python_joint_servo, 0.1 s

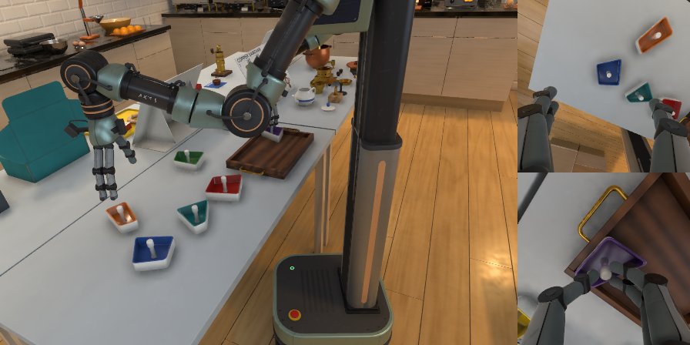R joints -37 39 104 35 -65 -103, 214 -404 78, -2 3 -100, -37 93 3, 14, tips 0 -15 144, 12 16 146, -12 15 146. L joints 26 12 87 12 -114 89, 537 311 285, 0 0 -100, 0 -100 0, 126, tips 0 75 145, 12 -74 147, -12 -74 147. Torso joints 890. Base. Camera 168 969 686, 7 -85 -53, -100 -4 -7
right.servo_j([-0.645, 0.677, 1.815, 0.619, -1.138, -1.793])
right.gripper.move(0.014)
right.move_thumb(0.000, -0.015, 0.144)
right.move_index(0.012, 0.016, 0.146)
right.move_middle(-0.012, 0.015, 0.146)
left.servo_j([0.457, 0.205, 1.525, 0.202, -1.984, 1.561])
left.gripper.move(0.126)
left.move_thumb(0.000, 0.075, 0.145)
left.move_index(0.012, -0.074, 0.147)
left.move_middle(-0.012, -0.074, 0.147)
torso.move(0.890)
base.move(0.000, 0.000, 0.000)

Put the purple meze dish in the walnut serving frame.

right.servo_j([-0.694, 0.771, 1.898, 0.666, -1.141, -1.705])
right.gripper.move(0.042)
right.move_thumb(0.000, -0.030, 0.145)
right.move_index(0.012, 0.031, 0.146)
right.move_middle(-0.012, 0.031, 0.146)
left.servo_j([0.456, 0.205, 1.527, 0.201, -1.984, 1.561])
